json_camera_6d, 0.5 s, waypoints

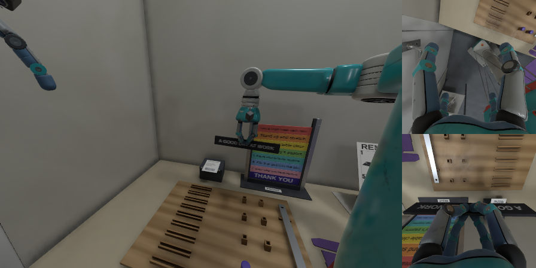R 165 26 521, -2 96 28, -47 -26 84, 6, tips 0 -9 123, 9 0 122, 0 10 123, -11 0 123. L -250 -52 131, 0 96 30, 70 -21 69, 126, tips 0 73 123, 73 0 123, 0 -73 123, -73 0 123. Base. Head -46 17. Camera 455, 0 -95 -30
{"right": {"position": [0.165, 0.026, 0.521], "rotation": [-0.880, 0.113, -0.462, -0.474, -0.256, 0.842], "gripper": 0.006, "thumb": [0.000, -0.009, 0.123], "index": [0.009, 0.000, 0.122], "middle": [0.000, 0.010, 0.123], "ring": [-0.011, 0.000, 0.123]}, "left": {"position": [-0.250, -0.052, 0.131], "rotation": [-0.718, -0.205, 0.665, 0.696, -0.213, 0.685], "gripper": 0.126, "thumb": [0.000, 0.073, 0.123], "index": [0.073, 0.000, 0.123], "middle": [0.000, -0.073, 0.123], "ring": [-0.073, 0.000, 0.123]}, "base": [0.000, 0.000, 0.000], "head": [-0.800, 0.302]}

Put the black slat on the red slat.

{"right": {"position": [0.312, -0.113, 0.564], "rotation": [-0.883, 0.098, -0.459, -0.468, -0.261, 0.844], "gripper": 0.000, "thumb": [0.000, 0.004, 0.115], "index": [-0.007, 0.000, 0.112], "middle": [-0.001, -0.007, 0.112], "ring": [0.009, 0.000, 0.110]}, "left": {"position": [-0.250, -0.052, 0.131], "rotation": [-0.718, -0.207, 0.665, 0.696, -0.213, 0.685], "gripper": 0.126, "thumb": [0.000, 0.073, 0.123], "index": [0.073, 0.000, 0.123], "middle": [0.000, -0.073, 0.123], "ring": [-0.073, 0.000, 0.123]}, "base": [0.000, 0.000, 0.000], "head": [-0.800, 0.302]}
